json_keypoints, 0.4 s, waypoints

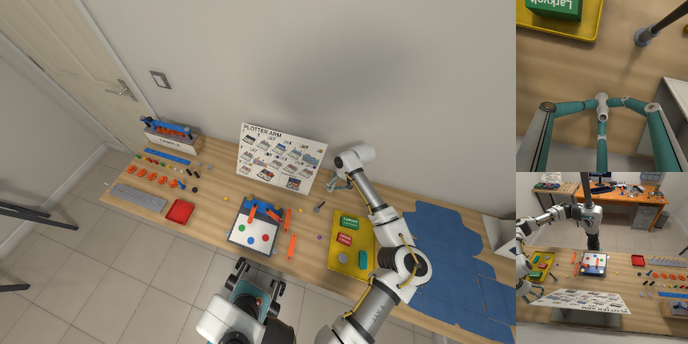R 762 -141 847, 0 0 -100, 16 99 0, 15, tips 0 -13 199, 12 7 199, -12 7 200. Base. Camera 239 26 1681, 43 24 -87, 47 -88 -1
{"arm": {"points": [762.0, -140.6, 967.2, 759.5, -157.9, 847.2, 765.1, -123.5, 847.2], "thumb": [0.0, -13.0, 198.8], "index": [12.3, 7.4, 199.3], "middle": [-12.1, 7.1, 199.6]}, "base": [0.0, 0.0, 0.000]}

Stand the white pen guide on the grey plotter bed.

{"arm": {"points": [747.2, -150.2, 1012.6, 745.6, -160.3, 892.6, 749.0, -140.1, 892.6], "thumb": [0.0, -1.5, 195.0], "index": [-2.0, -1.4, 193.5], "middle": [3.4, -2.0, 193.5]}, "base": [0.0, -0.2, 0.000]}
